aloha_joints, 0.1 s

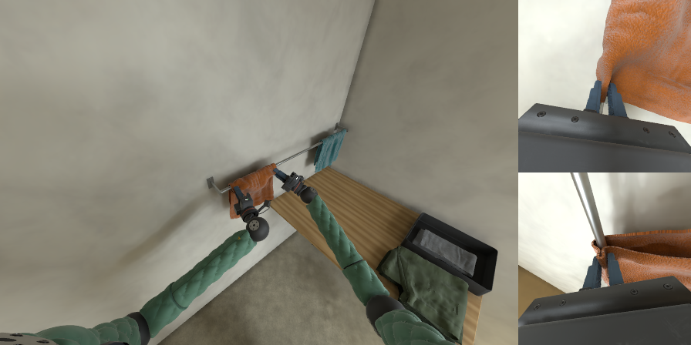R joints 28 14 -30 82 138 -42 -19, 869 38 1158, 32 87 38, 27 30 -91, 13. L joints 11 22 -39 121 -68 -83 -23, 692 197 1166, 81 58 10, 7 8 -99, 14. Torso joints 933. Base. Head 9 37. Camera 149 14 1705, 78 12 -61, 15 -99 0
[0.186, 0.381, -0.684, 2.106, -1.183, -1.445, -0.410, 0.12, 0.485, 0.247, -0.527, 1.438, 2.405, -0.741, -0.325, 0.12, 0.933, 0.000, 0.000, 0.000, 0.149, 0.650]

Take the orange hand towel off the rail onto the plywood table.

[0.183, 0.373, -0.690, 2.114, -1.191, -1.451, -0.417, 0.10, 0.474, 0.253, -0.520, 1.450, 2.405, -0.748, -0.330, 0.09, 0.933, 0.000, 0.000, 0.001, 0.150, 0.650]
